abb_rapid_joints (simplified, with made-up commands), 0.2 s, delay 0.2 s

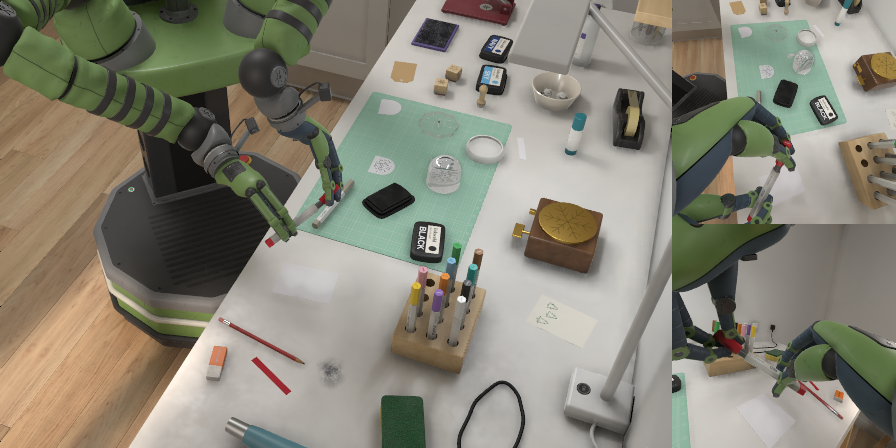R joints 20 62 36 121 0 -69 -30, 686 -12 103, 58 40 -71, 80 -13 58, 9, tips 14 29 147, 22 53 145, 5 53 144. L joints -9 52 24 90 117 -76 34, 684 71 155, 63 3 -78, 64 -60 49, 6, tips 14 -32 147, 22 -51 144, 6 -55 144. Torso joints 433. Camera 1614 -342 1097, -64 30 -70, 40 92 2
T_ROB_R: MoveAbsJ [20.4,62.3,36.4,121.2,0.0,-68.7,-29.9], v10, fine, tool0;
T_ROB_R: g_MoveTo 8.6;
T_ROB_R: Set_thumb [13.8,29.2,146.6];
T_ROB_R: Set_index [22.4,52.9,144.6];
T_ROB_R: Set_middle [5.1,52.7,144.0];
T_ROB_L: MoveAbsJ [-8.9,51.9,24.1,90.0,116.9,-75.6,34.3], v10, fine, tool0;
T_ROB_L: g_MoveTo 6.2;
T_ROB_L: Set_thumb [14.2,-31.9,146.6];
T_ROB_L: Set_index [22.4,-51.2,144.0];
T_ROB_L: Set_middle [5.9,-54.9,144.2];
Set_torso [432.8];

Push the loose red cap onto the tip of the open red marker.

T_ROB_R: g_MoveTo 0.0;
T_ROB_R: Set_thumb [15.4,49.1,144.7];
T_ROB_R: Set_index [20.4,40.1,139.1];
T_ROB_R: Set_middle [5.1,41.0,137.5];
T_ROB_L: MoveAbsJ [-8.8,52.3,24.0,89.6,116.7,-75.4,34.1], v20, fine, tool0;
T_ROB_L: g_MoveTo 0.0;
T_ROB_L: Set_thumb [16.3,-50.6,144.6];
T_ROB_L: Set_index [20.3,-37.6,138.3];
T_ROB_L: Set_middle [5.3,-44.3,138.7];
